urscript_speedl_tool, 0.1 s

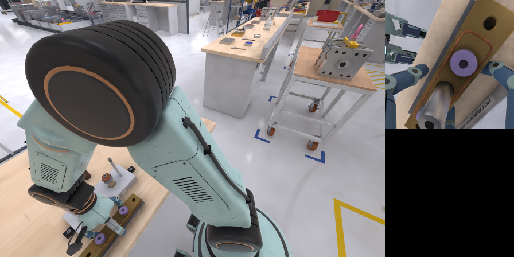R -263 576 128, 19 98 -11, -85 22 48, 83, tips 0 -43 147, 46 27 146, -45 26 147. Base. Head -66 45. Camera 1467, 0 70 71, 100 0 0

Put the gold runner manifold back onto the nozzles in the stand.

speedl(in_tool([0.000, 0.000, 0.000, 0.00, 0.00, 0.00]), a=5)
rq_move(146)
set_thumb([0.000, 0.153, -0.072])
set_index([0.000, 0.000, 0.000])
set_middle([0.000, 0.000, 0.000])
set_base([0.000, 0.000, 0.00])
set_head([0.00, 0.00])
